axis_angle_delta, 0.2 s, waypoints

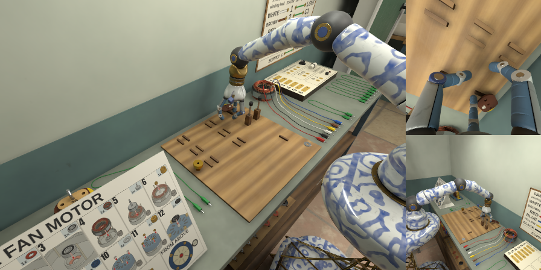R 633 -154 46, -2 11 -99, 98 -20 -5, 65, tips 0 -12 141, 36 21 147, -58 34 150. Base. Camera 271 573 632, 44 -62 -65, -81 -58 0

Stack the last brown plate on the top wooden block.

position: 0.1 -0.2 0.3; rotation: -0.55 -0.17 -0.82 0.6; gripper: 6.4; thumb: 0.0 0.4 -0.1; index: 0.3 0.2 0.0; middle: 0.0 0.0 0.0
base: 0.0 0.0 0.0
